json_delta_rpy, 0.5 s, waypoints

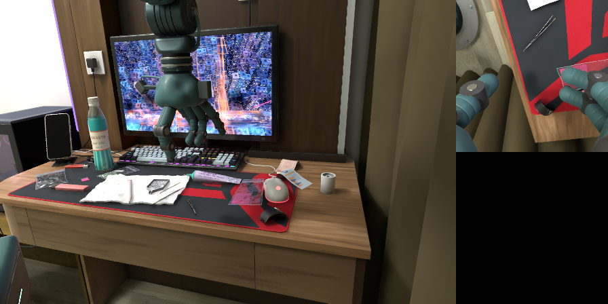R 421 383 145, -1 0 -100, 82 57 0, 60, tips 0 -43 141, 35 102 129, 12 35 136, -12 35 136, -35 102 129. Camera 234 -190 317, 43 85 -30, 89 -46 -4

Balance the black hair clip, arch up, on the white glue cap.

{"arm": {"position": {"x": 84.7, "y": -87.3, "z": -32.3}, "rotation": {"roll": 0.1, "pitch": -0.4, "yaw": -25.6}, "grip": 0.40, "thumb": {"thumb_x": 0.0, "thumb_y": 9.3, "thumb_z": -5.9}, "index": {"index_x": 0.0, "index_y": -2.2, "index_z": 2.4}, "middle": {"middle_x": 0.0, "middle_y": -3.3, "middle_z": -1.0}, "ring": {"ring_x": 0.0, "ring_y": -3.3, "ring_z": -1.0}, "little": {"little_x": 0.0, "little_y": -2.2, "little_z": 2.4}}}
